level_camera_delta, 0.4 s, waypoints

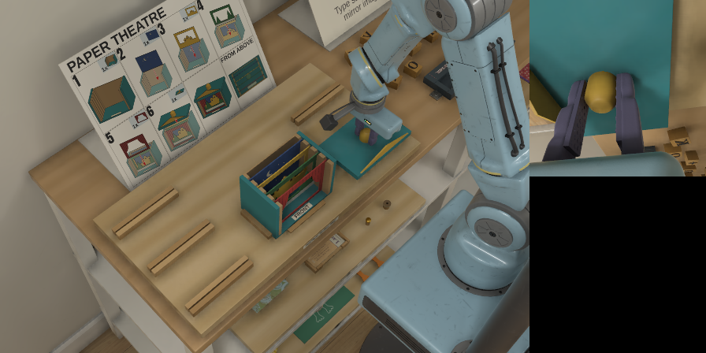R 200 1087 871, 0 100 0, -69 0 72, 25. Camera 1156, 0 82 57, 100 0 0

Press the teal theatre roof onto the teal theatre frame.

R483416483501500501475
